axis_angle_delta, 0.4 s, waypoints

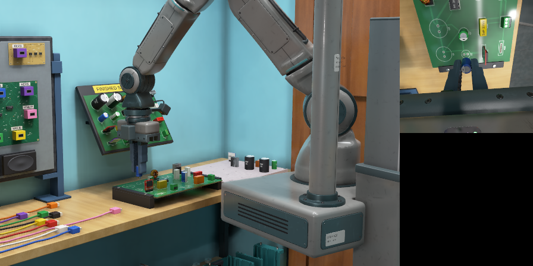R 453 270 75, -1 -1 -100, -97 -25 1, 14. Base. Camera -937 1014 407, 82 -55 -15, -56 -83 0

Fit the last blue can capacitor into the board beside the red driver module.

position: 0.1 0.1 -2.2; rotation: 0.74 -0.62 0.27 0.2; gripper: 0.0
base: 0.0 0.0 0.0
